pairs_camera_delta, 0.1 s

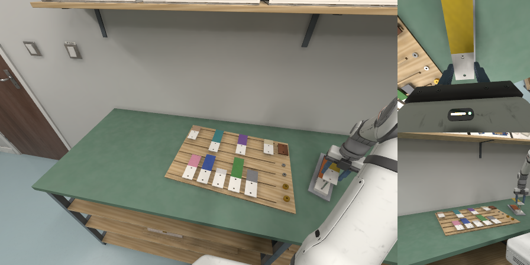R 552 171 708, 0 76 65, 78 41 -47, 49. Base. Camera 698, 0 -76 -65

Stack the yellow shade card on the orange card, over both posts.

position x=+0 y=+2 z=+2 grip=-11
